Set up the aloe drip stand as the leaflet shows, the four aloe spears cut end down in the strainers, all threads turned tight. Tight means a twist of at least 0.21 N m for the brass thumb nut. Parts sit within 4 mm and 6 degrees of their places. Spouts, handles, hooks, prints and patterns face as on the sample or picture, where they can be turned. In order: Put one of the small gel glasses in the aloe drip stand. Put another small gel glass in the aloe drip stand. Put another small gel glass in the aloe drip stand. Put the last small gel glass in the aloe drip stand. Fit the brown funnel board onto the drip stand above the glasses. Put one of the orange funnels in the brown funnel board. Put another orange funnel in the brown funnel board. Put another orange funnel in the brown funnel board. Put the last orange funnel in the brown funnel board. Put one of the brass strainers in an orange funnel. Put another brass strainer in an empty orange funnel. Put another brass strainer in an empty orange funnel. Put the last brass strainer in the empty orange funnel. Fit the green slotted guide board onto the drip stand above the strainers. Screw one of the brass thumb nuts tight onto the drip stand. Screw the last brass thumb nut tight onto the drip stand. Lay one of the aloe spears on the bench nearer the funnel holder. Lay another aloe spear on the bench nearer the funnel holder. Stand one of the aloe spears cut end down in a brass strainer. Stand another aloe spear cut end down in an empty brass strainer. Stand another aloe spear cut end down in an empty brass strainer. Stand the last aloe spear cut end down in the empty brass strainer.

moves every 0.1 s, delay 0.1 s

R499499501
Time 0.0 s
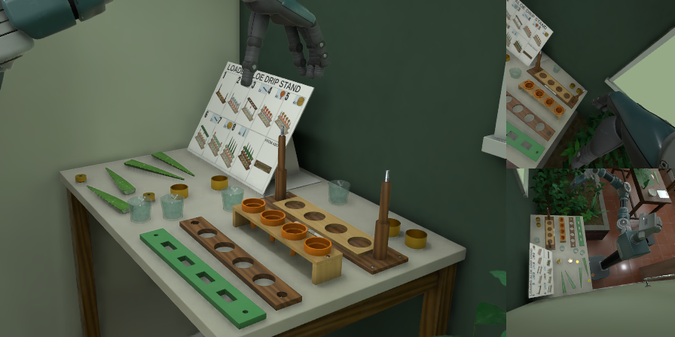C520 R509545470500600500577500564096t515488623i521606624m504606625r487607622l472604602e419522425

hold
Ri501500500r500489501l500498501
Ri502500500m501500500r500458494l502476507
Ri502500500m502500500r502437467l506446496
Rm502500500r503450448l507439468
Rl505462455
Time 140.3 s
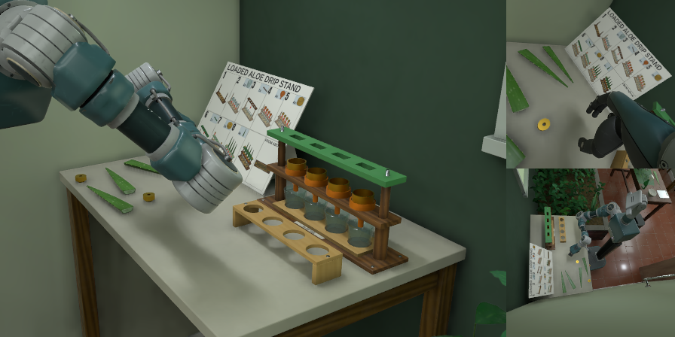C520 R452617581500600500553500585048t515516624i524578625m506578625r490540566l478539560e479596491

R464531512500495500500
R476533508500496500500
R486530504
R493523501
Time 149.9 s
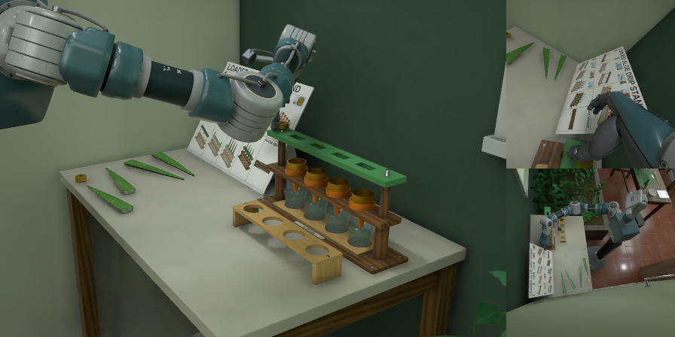C520 R511598597499600500469500595073t526499624i524587625m506587625r490540566l479539559e497565498

R512500505t489508500
R513499497
R512499490t491500499
R508500485t493496499
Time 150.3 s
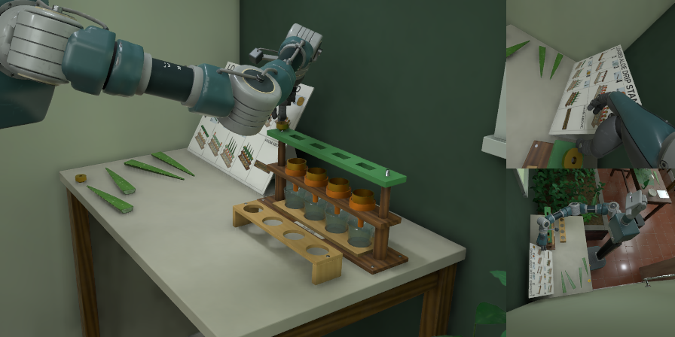C520 R515598600500600500469500595058t517514624i524587625m506587625r490540566l479539559e496563502

R503501482t495492500
R496501483t500489500
R490500487t503489500
R485500495t507492500
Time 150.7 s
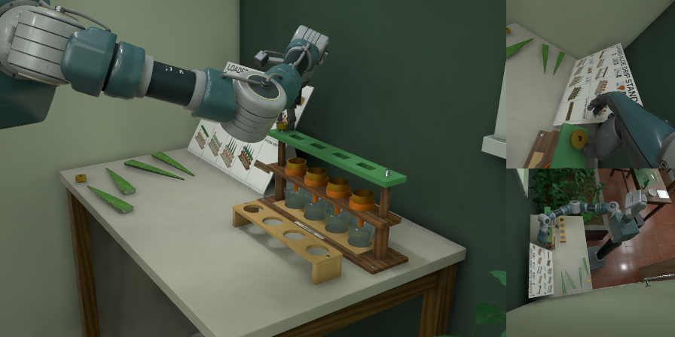C520 R518598594500600500469500595061t507511624i524587625m506587625r490540566l479539559e498564496

R483500503t509496501
R485500511t510500501
R487499517t511504501
R492499520t508510501
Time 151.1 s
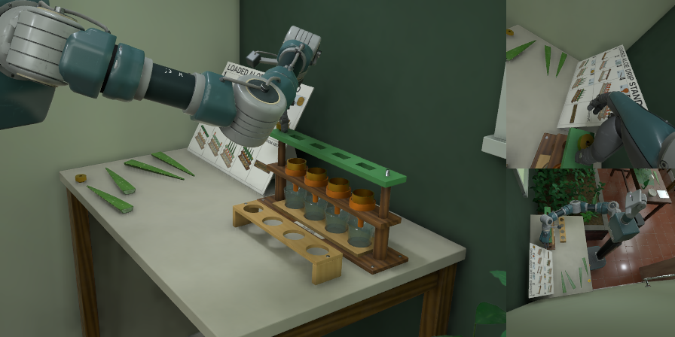C520 R513598593500600500470500595077t515494624i524587625m506587625r490540566l479539559e497566495

R498499520t500514501
R507500514t496514501
R512500505t494509500
R513499495t493504500
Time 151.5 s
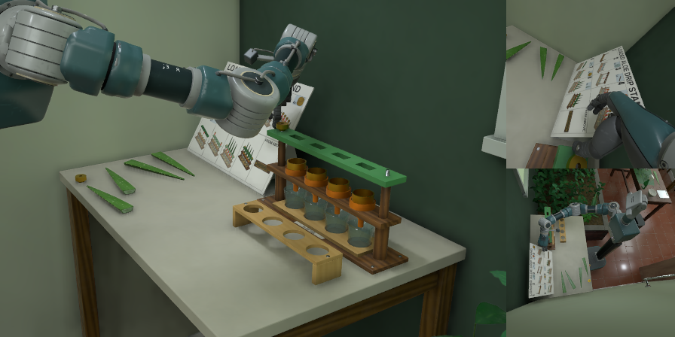C520 R513598601500600500469500595064t523508624i524587625m506587625r490540566l479539559e496564502

R510500489t491501500
R506500485t491495500e505498488
R502501482t494490500
R497501483t498486500
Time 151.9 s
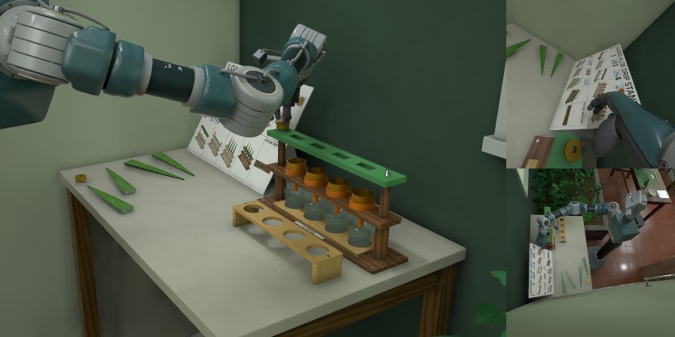C520 R517598597500600500469500595053t511519624i524587625m506587625r490540566l479539559e497563500

R490501487t503484500
R484499495t507488500
R482499503t509493500
R485500511t509499500
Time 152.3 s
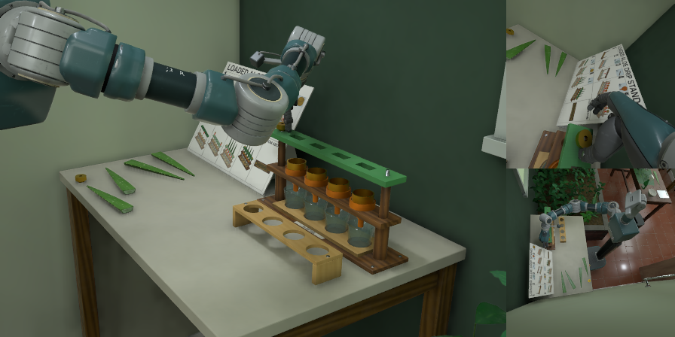C520 R515598592500600500469500595072t508500623i524587625m506587625r490540566l479539559e498565494

R488500517t509503501
R493499520t506508501
R499499520t499512501
R507499514t493514501
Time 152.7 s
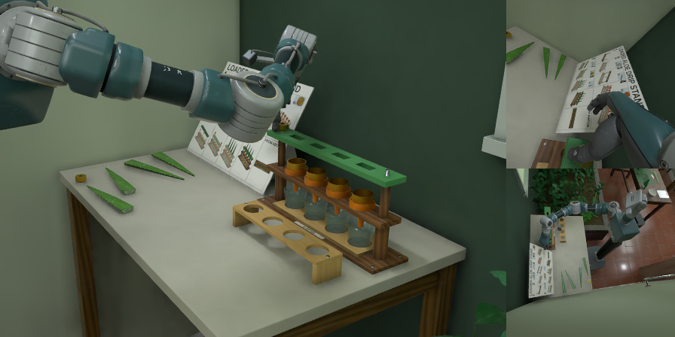C520 R511598597499600500470500595075t526497624i524587625m506587625r490540566l479539559e497565498

R512500505t490512500
R514500496t489508500
R511499489t491502500
R506499484t493497500
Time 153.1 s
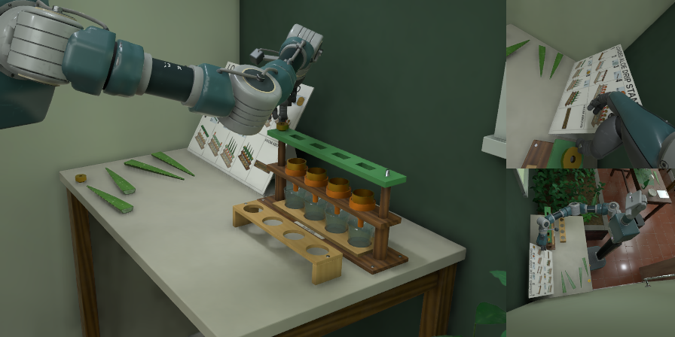C520 R516598600500600500469500595057t518515624i524587625m506587625r490540566l479539559e496563502

R501500483t495493500
R498501488t500489500
R497500494t504488501
Rt506490501
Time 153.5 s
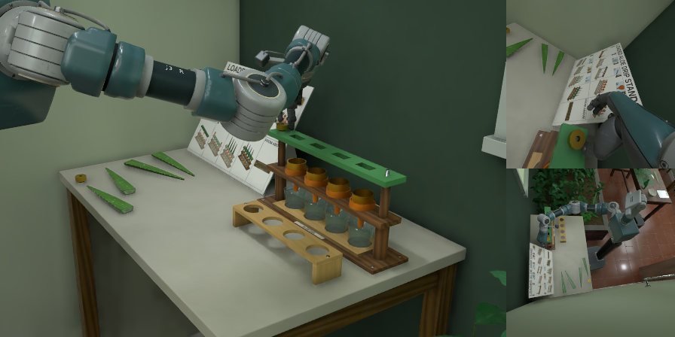C520 R518598594500600500469500595061t508511624i524587625m506587625r490540566l479539559e498564497

Rt507493500
Rt507497500
R492500498t507499500
R487499495t507501501
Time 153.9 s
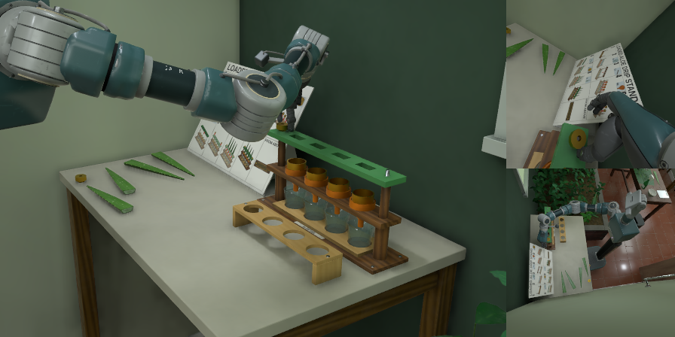C520 R518598594500600500469500595070t512501624i524587625m506587625r490540566l479539559e498564497

R484499497500501500500t508503501
R483499503t508506501
R485499510t506509501
R488499515t503511501
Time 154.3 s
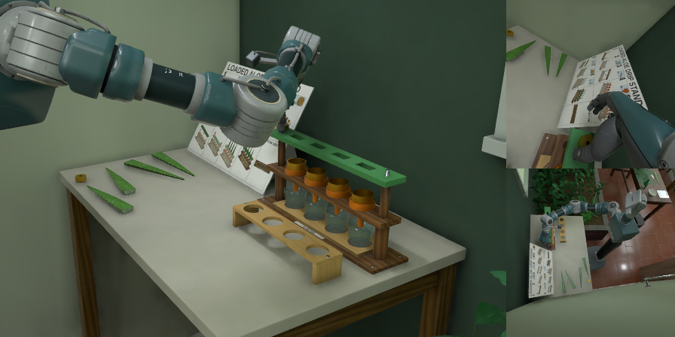C520 R512598593500600500470500595074t518497624i524587625m506587625r490540566l479539559e498566494

R494499517t499513500
R500499516t496511500
R505499511t495506500
R508499506t496499500
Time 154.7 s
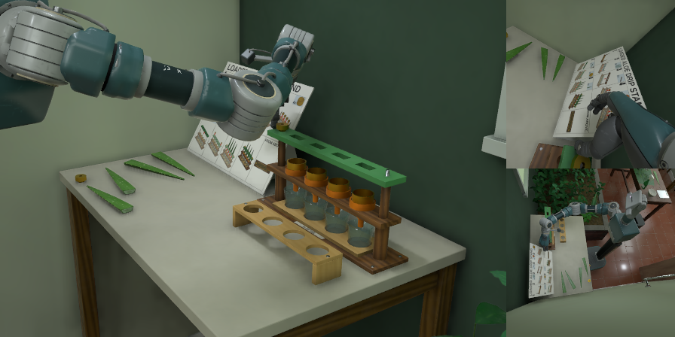C520 R511598600500600500470500595062t519510624i524587625m506587625r490540566l479539559e496565500

R509498500t497496500
R509499495t497495500
R508499489
R506500484t498494500
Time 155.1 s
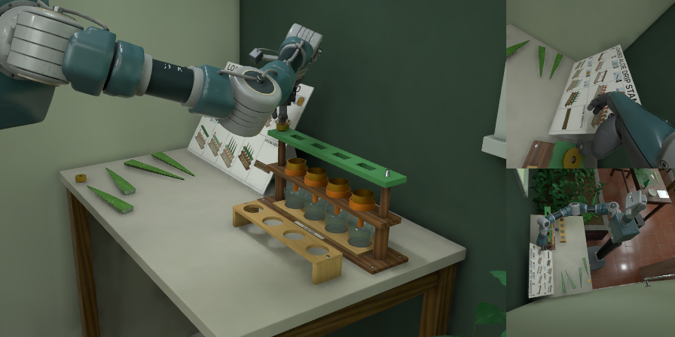C520 R515598600500600500470500595059t516512624i524587625m506587625r490540566l479539559e496564502

R502501482t499489500
R496501482t502484500
R490502486t506481500e503502488
R485502492t510480500
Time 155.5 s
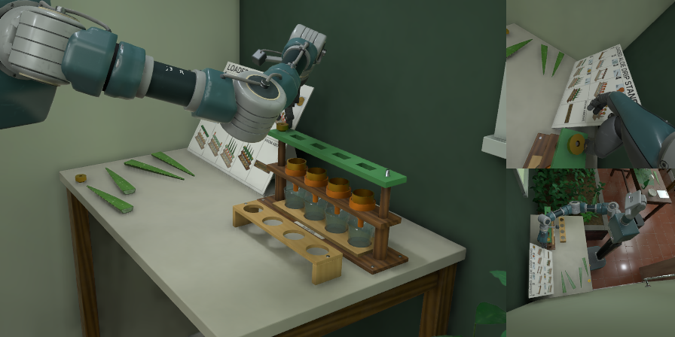C520 R517598594500600501469500595059t503513623i524587625m506587625r490540566l479539559e498565497

R482500501t515489500
R484500509t513498500
R490500515t508503500
R496500516t503506501
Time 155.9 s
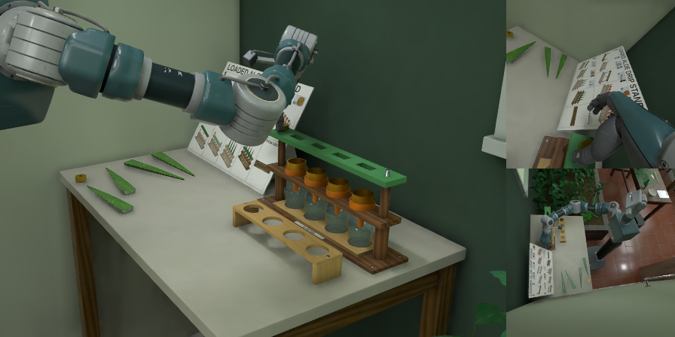C520 R511598594500600500470500595077t520495623i524587625m506587625r490540566l479539559e498565495

R501500513t499507501
R503500510t498508501
R503500506t496508501
Rt494506500
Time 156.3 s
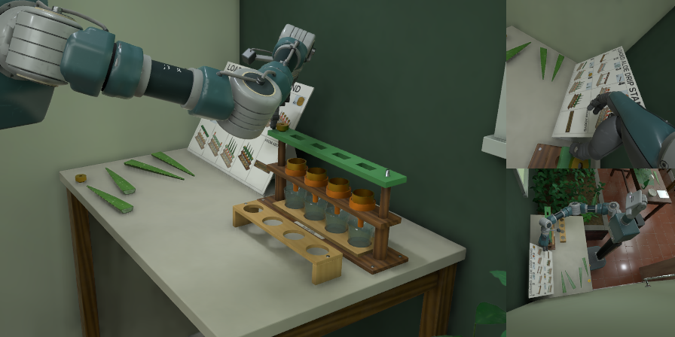C520 R511598600500600500470500595069t525503624i524587625m506587625r490540566l479539559e496564501

R499499499t493504500
Rt491503500
Rt492501500
Rt494500500
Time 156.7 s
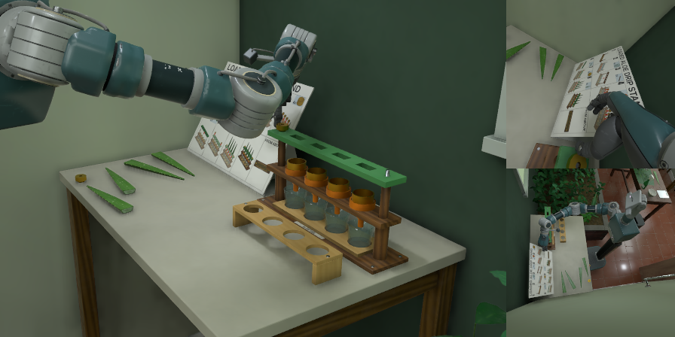C520 R512598600500600500470500595063t518509624i524587625m506587625r490540566l479539559e496564501

R496498503t499506500i499494500m500494501
R493496507t501511500i499489500m500489501
R489496503t502511500i500488500m500488500
R487498489500499499500t502500500i500499500m500499500
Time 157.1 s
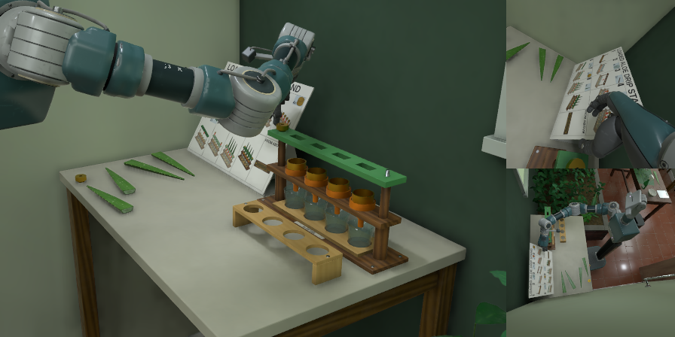C520 R510597602500600500470500595048t514516624i523579625m506579626r490540566l479539559e496564502

R491500477t501508499i500496500m500496499r500500499l500500499
R498499472500500500500t501500500m500497500r500500501l501500500
R505499473t500503500i500495500m500495500l500500501
R512499477t500505499i500496499m500497499r499500500l500500501
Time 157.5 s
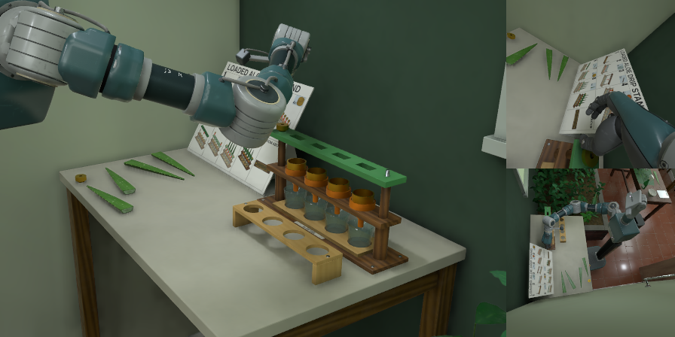C520 R508597592501600500469500595038t515521624i524574625m506574625r490540566l479539559e498566494

R516500484t501518496i499491498m500492497r500500498l500500498
R520500491t500501500i500499500m500499500r500501500l500500499
R517500496t498506499i500496500m500496500r500501499l500500499
R510501501t493491502i501504501m500503502r500500501l500500501
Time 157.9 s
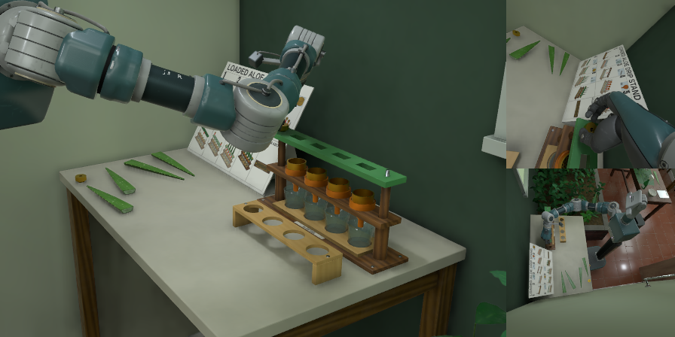C520 R515597585500600500469500595026t521528623i523569625m506569624r490540565l479539559e499566488

Rt494493501
Rt495493501
Rt499498500
R497499500t501501500
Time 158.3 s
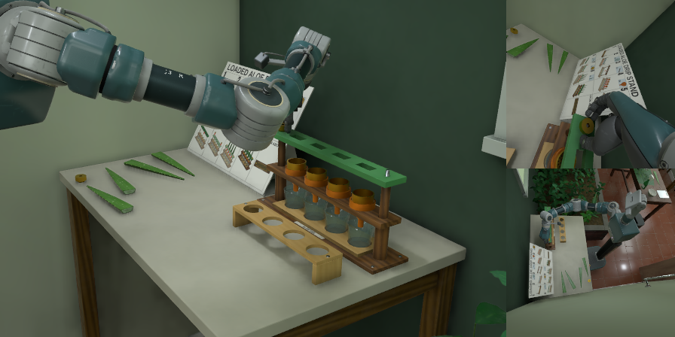C520 R517598586500600500469500595036t513520625i524571625m506571625r490540566l478539559e499566489

hold
Rt501502500
Rt501504500i500498500m500497500
Rt501506500i500495500m500495500
Rt500502500m500495500
Rt500500499i500495500m500495500
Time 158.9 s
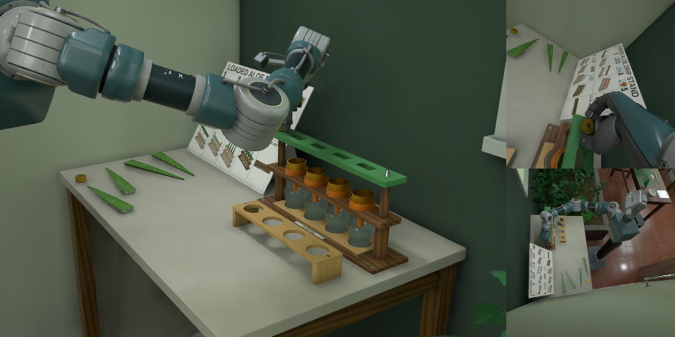C520 R517598586500600500469500595030t515523625i524569625m506569625r490540566l478539559e499566489

Ri500495500m500495500
Ri500495500m500495500
Ri500495500m500494500
Rt501506500i499498500m500497499
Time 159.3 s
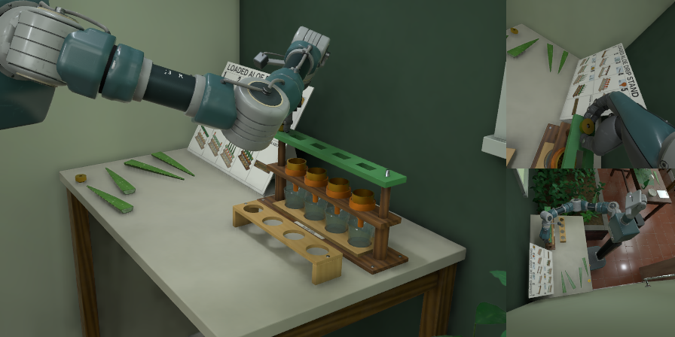C520 R517598586500600500469500595026t515522624i524563625m506563626r490540566l478539559e499566489

Rt502518496i498493497m499493496r500501498l501500498
Rt503529491i498488495m499489493r500500497
Rt504531489i498486494m499486493l501500497
R498499500500503500500t504531490i498484495m500485494r500500497
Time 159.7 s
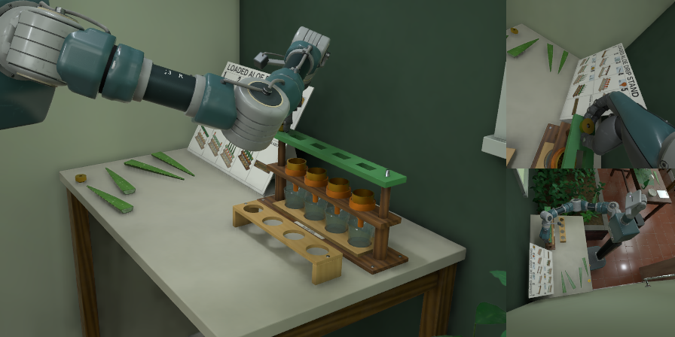C520 R517598586500600500469500595021t514525624i524562625m506561625r490540564l479539558e499566489

R497499500500507500500t504530490r500500497l500500498
R498499500500511500500m499486494r500500497l500500498e502498493
R498499500500513500500t505530489r500500497l500500498
R498499500500514500500
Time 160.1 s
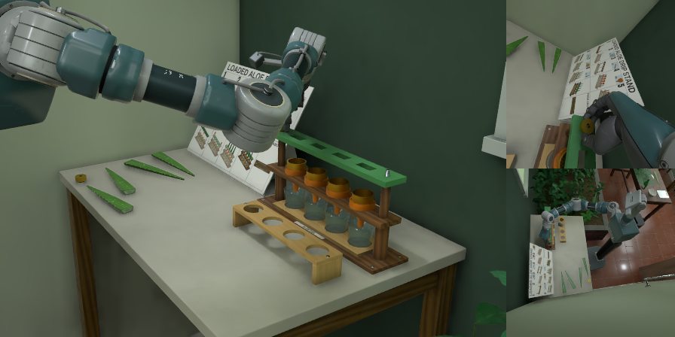C520 R518598586500600500481500598020t513526624i525562625m506560625r490540560l479539555e499565487

R498499500500515500500i496485494r500501497l500501498
R498499500500515499500
R498499500500515499500
R499499500500514500500t507530489r499501499l500501499
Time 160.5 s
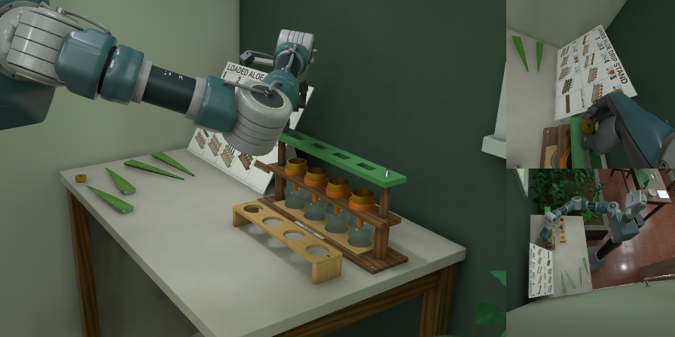C520 R517598586500600500503500600020t513526624i524562625m505560625r491541557l479540553e500566484

R499499501500514500500
R499499501500515500500
R498499501500515500500i498484494m500488494r500501499l500501499
R498499501499515499500
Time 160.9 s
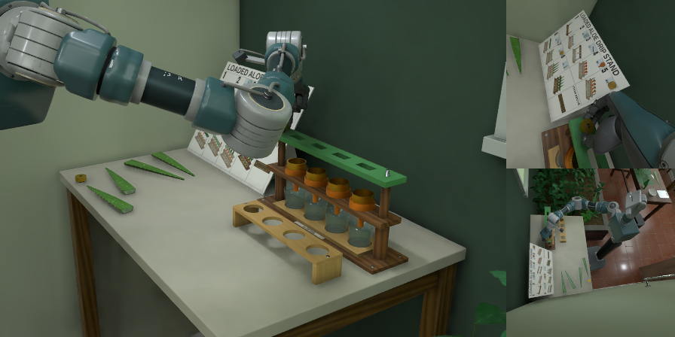C520 R518598586500600500525500597020t514525624i523562625m505559625r490542557l478541552e499566482

R498499501499514499500
R498499501500514500500
R498499501500515500500
R498499501500515500500
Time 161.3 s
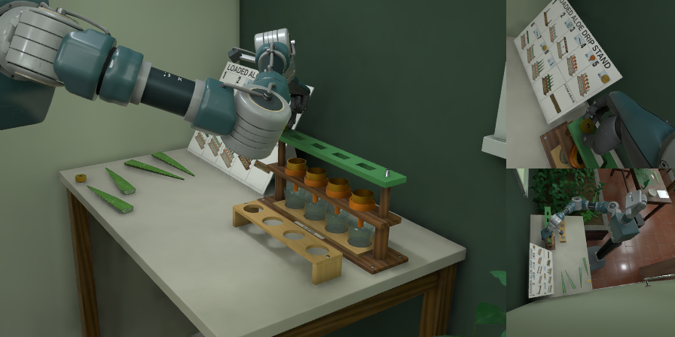C520 R518598586500600500545500589020t513525624i525562625m505559625r490542556l478542551e499567483

R498499501500514499500
R498499501500514499500
R499499501500515500500
R499499501500515500500
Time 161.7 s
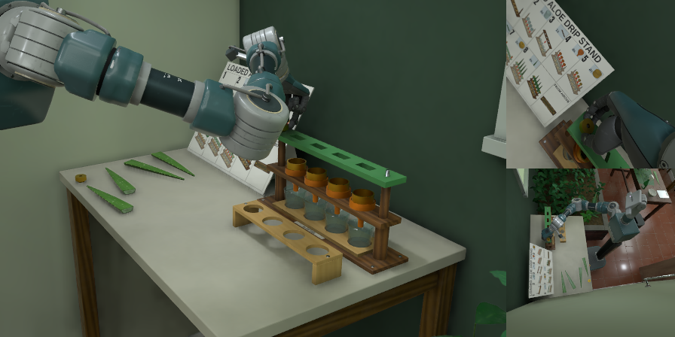C520 R518598585500600500564500577020t513525624i525562625m505559625r490542556l478542551e499568485

R498499501500513500500
R498499501500508500500
hold
hold
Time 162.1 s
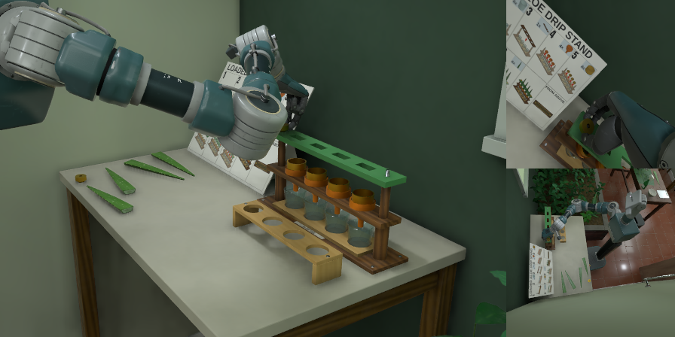C520 R518598585499600500575500566020t513525624i525561625m505560625r490542556l478542551e498569487

R498498501499500499500t506523493i497488496m500491496r500501500
Rt502508499i499496499m500497499r500501500
Rt500499500i500501500m500501500r500499500
R499498501t500499500r500499500
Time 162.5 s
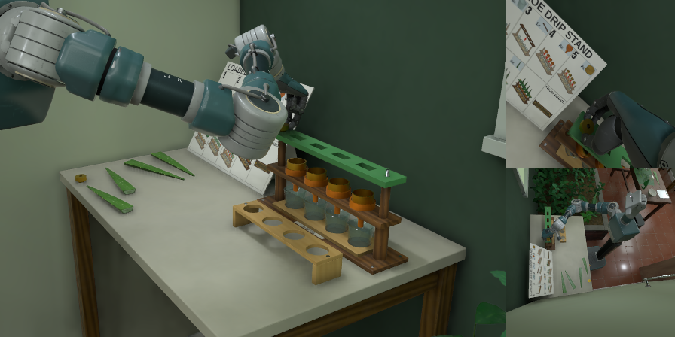C520 R518598586500600500575500566022t512524624i524562626m505560625r490543556l478542551e498569488

R499498501500498500500t500499500i500502500m500501500
R498498501500496500500t501499500i500503500m500502500
R498499500500493500500t501497500i500507500m500508500r500500501l500499501e502496495
R499500500500490500500t503494499i500509500m501513499r500498503
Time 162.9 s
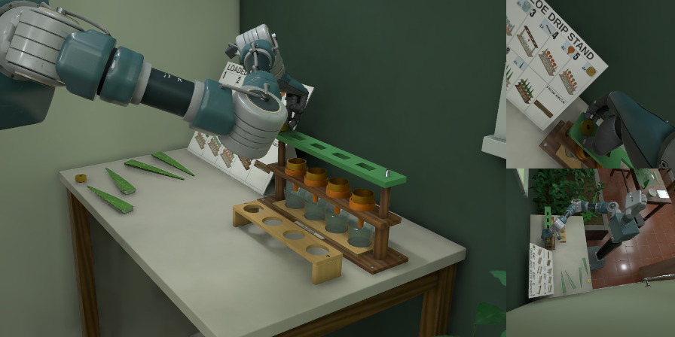C520 R518597586500600500572500569028t512521624i525565625m505563626r490542556l478542551e498569488

R499500499500487500500t503496500m501510500r500499506l501498505
R498500499500484500500t502500500i499504500m501505500l501499503
R498500500500483500500t501503500m501500500r500500503l501499506
R498500500500483500500t500503500r500500502
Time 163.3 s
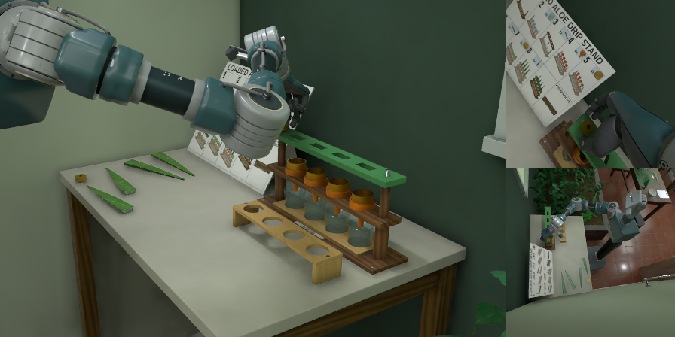C520 R518597586500600500556500583041t515518624i524573626m506574625r490541562l479540555e499567484

R498499500500482500500r500500502l500499504
R498499500500482500500r500500502
R498499500500482500500r500500502
R498500500500482500500r500500502
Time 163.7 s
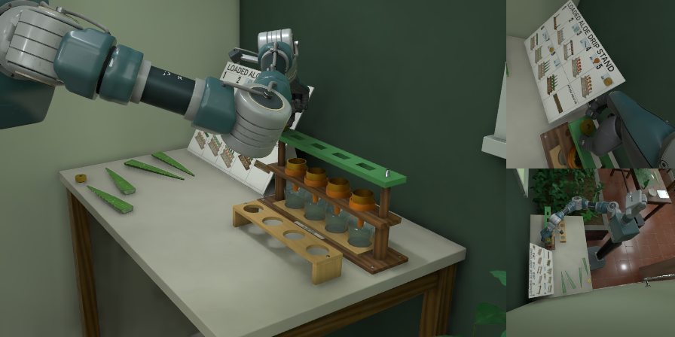C520 R518598586500600499532500595038t515520624i524573625m506573625r490540564l478539560e499567483

R498499500500482501500
R498500500500482501500
R498500500500482500500
R498500500500483500500
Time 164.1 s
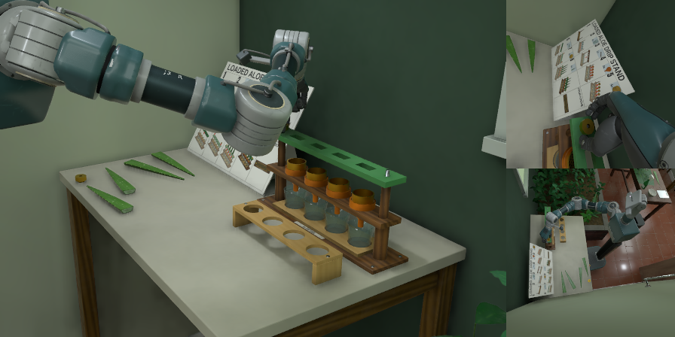C520 R517598586500600500505500600038t515520624i524573625m506573625r490540566l478539560e500566483

R498499500500483500500
R498499501500483500500
R498499500500486500500
R498500500500489500500
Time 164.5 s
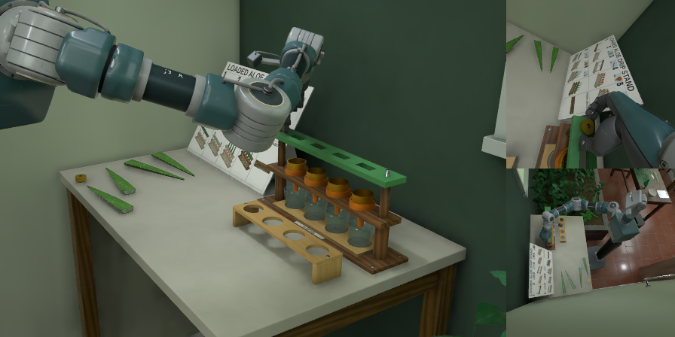C520 R517598586500600500482500598038t515520624i524573625m506573625r490540566l478539560e499565486

R498500500500492500500
R498499500500495500500
hold
R499499500500499499500
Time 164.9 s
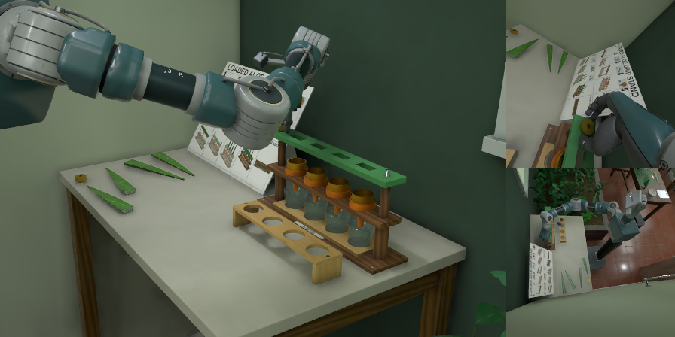C520 R517598586500600500470500595038t515520624i524573625m506573625r490540566l478539560e499565489

hold
R498500500500500500500
Rt500502500i500497500m500498500
Rt500505500i500495500m500495500
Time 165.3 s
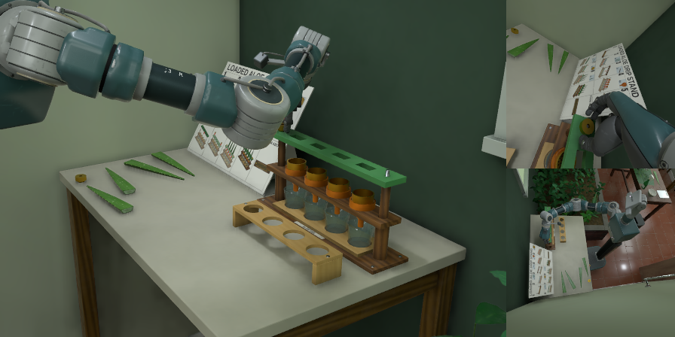C520 R517598586500600500469500595038t515520624i524573625m506573625r490540566l478539560e499565489

Ri500495500
Rt500504500i500495500m500495500
Rt500499500i500495500m500495500
Ri500495500m500495500
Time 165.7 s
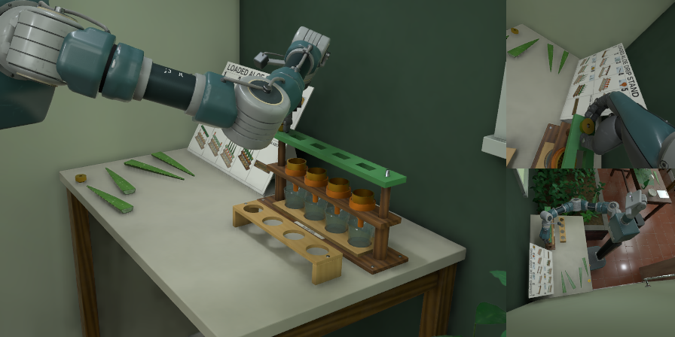C520 R517598586500600500469500595029t515523624i524567626m506567625r490540566l478539560e499565489

Ri500494500m500495500
Ri500494500m500495500
Ri500499500m500495500
Rt501506499i500496499m500498499
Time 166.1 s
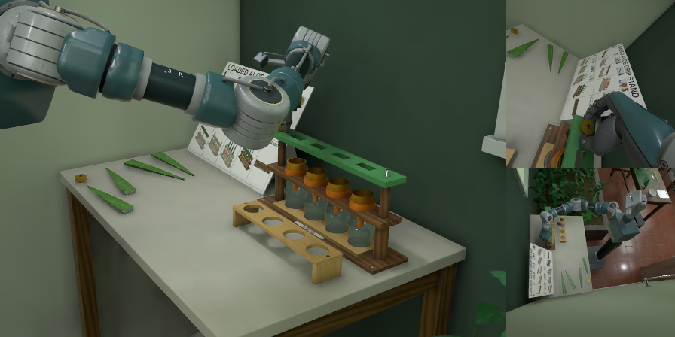C520 R517598586500600500469500595026t515521624i524562626m506562625r490540566l478539560e499565489

Rt502519496i499491497m499494497r500500498l501501498
Rt503529491i498486494m499489494r500500497
Rt502522494i498488496m499491496l501500497
Rt502522494i497486496m500490496r500500497l500500497
Rr500500497
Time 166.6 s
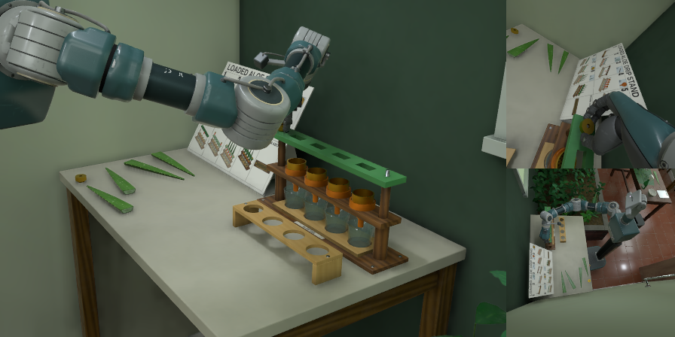C520 R517598586500600500469500595021t515525624i525562626m506561625r490540563l479540558e499565489

R498499500500503500500i497486495r500500497l500500498
R498499500500507500500t503522494r500500497l501501498e502497495
R498499499500511500500
R499499499500513499500r500501497l500501498
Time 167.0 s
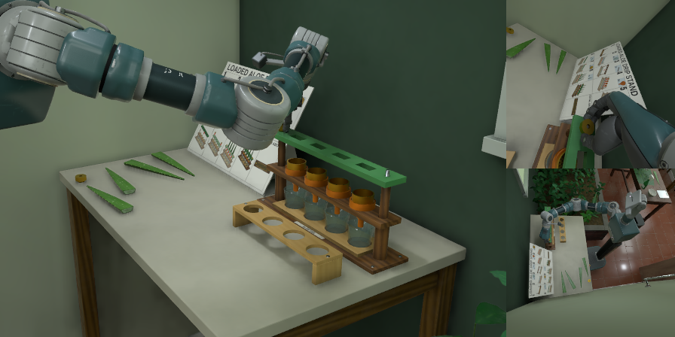C520 R517598586500600500474500597022t513524624i524561626m506561625r490540560l479540554e499565488

R499499500500514499500t505524493i497486495m499489495l500500498
R499499500500515500500t507527491i497485494m499487494l500500498
R499499500500515500500t509530490i497484493m499486493r499501499l500501499
R499499500500515500500t510531489i497483493m499485493
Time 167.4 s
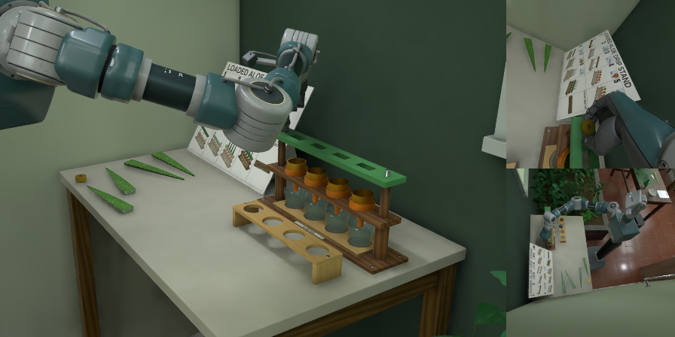C520 R517598586500600500494500600021t510525624i524560626m506561625r491541557l479541552e500565484

R500499500500515499500r499501499l500501499
R500499500500514499500t511531489m500485493r500501499
R500499500500511500500
R498500500500496500500
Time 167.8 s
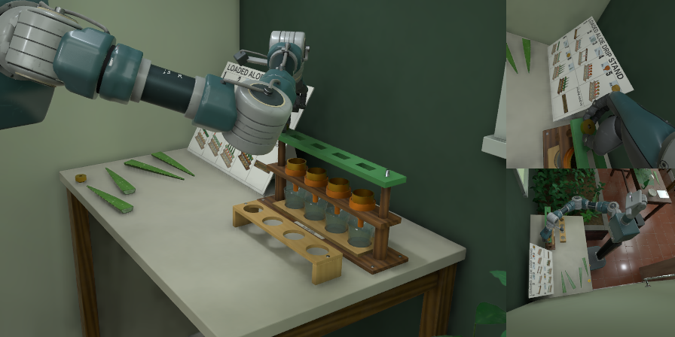C520 R517598586500600500515500599020t510525624i525559625m505561625r490542556l478542551e500565482

R498500500
Rt512531489
hold
hold
R498499500500508500500
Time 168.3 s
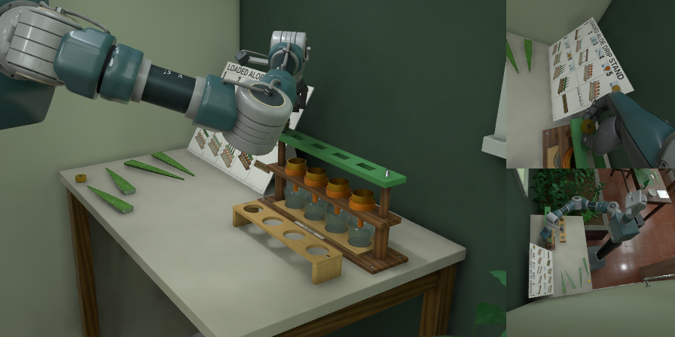C520 R517598586500600500512500599020t513525624i525560625m507561625r490542556l478542551e500565483

R498499500500516500500
R498499501500520500500
R498499501500520499500
R498499501500520499500t512532488m499484492
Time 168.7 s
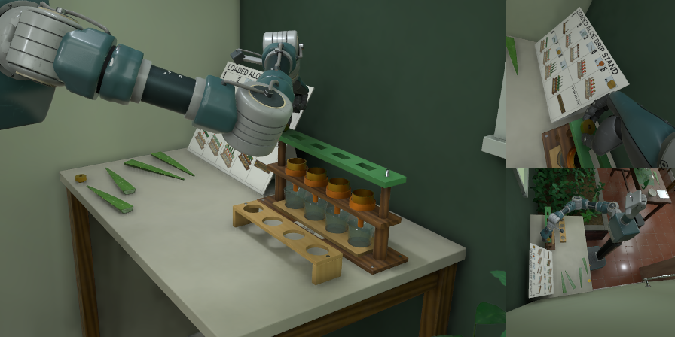C520 R517598586500600500530500595020t512525624i525559625m507561625r490542556l478542551e500566482

R498499501500519500500
R498499501500512500500t515532488
hold
hold
